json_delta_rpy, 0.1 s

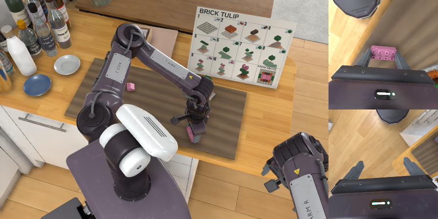R 408 -175 322, 0 0 -100, 0 100 0, 110. L 423 211 42, -1 0 -100, 30 95 0, 62. Base. Camera -20 -232 1176, 30 45 -84, 83 -56 0

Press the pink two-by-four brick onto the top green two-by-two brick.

{"left": {"position": {"x": 8.7, "y": 8.1, "z": 19.1}, "rotation": {"roll": -0.3, "pitch": 0.3, "yaw": -3.0}, "grip": 0.47}}
